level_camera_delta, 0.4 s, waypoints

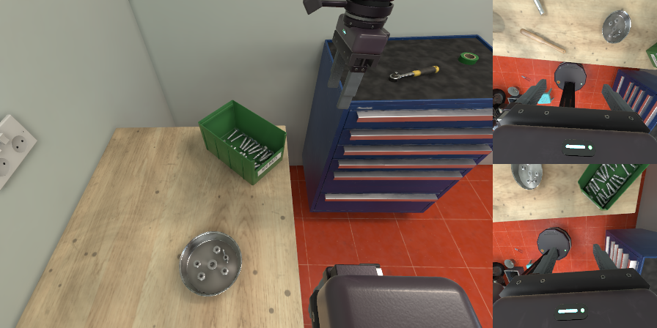R 166 304 411, -10 99 -12, 1 12 99, 70. L 46 215 -32, 0 100 0, 3 0 100, 110. Camera 1543, -4 79 61, 100 5 0

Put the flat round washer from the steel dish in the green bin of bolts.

R455581467472492528463 L500500501500500500500
